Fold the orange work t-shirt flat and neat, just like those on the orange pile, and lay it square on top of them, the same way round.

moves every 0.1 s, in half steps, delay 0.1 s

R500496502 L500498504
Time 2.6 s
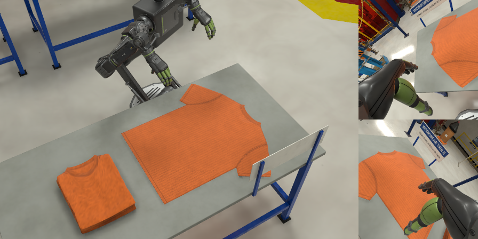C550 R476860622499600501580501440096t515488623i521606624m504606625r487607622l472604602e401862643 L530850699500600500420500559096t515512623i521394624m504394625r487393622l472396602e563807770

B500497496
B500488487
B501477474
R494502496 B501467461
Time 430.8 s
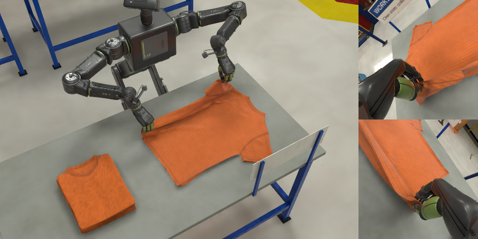C550 R455912581489599508581514443001t517543622i521560625m504558624r487556622l472557609e365853604 L559889647492599511438486578001t515458622i522442625m504442624r487447621l472445609e582837730

R489498521 L489498521 B510500500
R489498517 L489498519 B509500500
R491498517 L491498517 B508500500
R493498513 L493498513 B507500500
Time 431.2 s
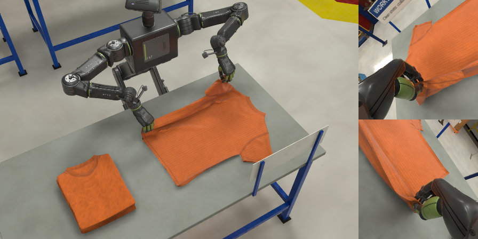C550 R455912582489599508581514443001t517543622i521560625m504558624r487556622l472557609e365853602 L559889647492599511438486578001t515458622i522442625m504442624r487447621l472445609e584837730

R495498508 L495498508 B505500500
R494498506 L496498506 B503500500
L496498506
R498498504
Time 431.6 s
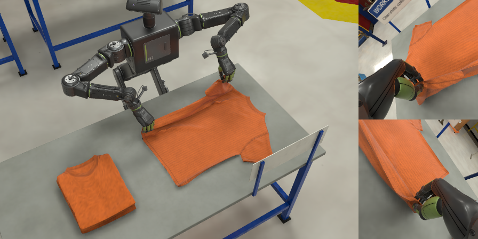C550 R455912581489599508581514443001t517543622i521560625m504558624r487556622l472557609e365853601 L559890647491599511439486578001t515458622i522442625m504442624r487447621l472445609e585838729

hold
hold
hold
hold
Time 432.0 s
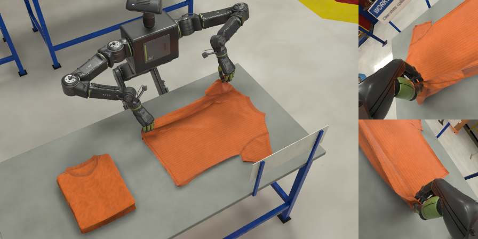C550 R455912582489599508581514443001t517543622i521560625m504558624r487556622l472557609e365853601 L559889647491599511438486578001t515458622i522442625m504442624r487447621l472445609e585838729

L500498500
R500498500 L502498496
R502498496 L505498492
R506498494500502502500 L509498485
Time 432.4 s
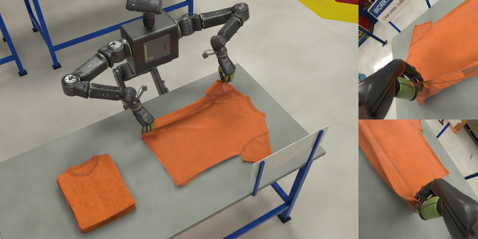C550 R455912581489599508581514443001t517543622i521560625m504558624r487556622l472557609e365853601 L559889647491599511438486578001t515458622i522442625m504442624r487447621l472445609e585838729

R507498489502504502500 L513500479502502502500
R507498487 L514502475
R507500487502502502500 L518504469502500502500
R509502485502504504500 L520506465502500502500
